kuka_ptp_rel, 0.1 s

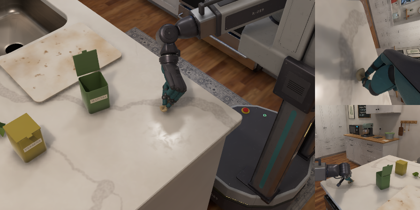R joints -69 82 43 49 -73 -133, 122 588 31, 1 56 -83, -100 1 0, 0, tips 14 42 121, 17 56 121, 7 32 70, -8 29 64, -17 31 56. Torso joints 693. Camera -460 1223 991, 47 -47 -75, -70 -72 2

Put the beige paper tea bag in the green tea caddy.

PTP_REL {A1 -0.17, A2 2.25, A3 -4.4, A4 -1.17, A5 0.71, A6 4.66}
SET_thumb({thumb_x -0.4, thumb_y -3.9, thumb_z 1.6})
SET_index({index_x -0.5, index_y 3.6, index_z 1.5})
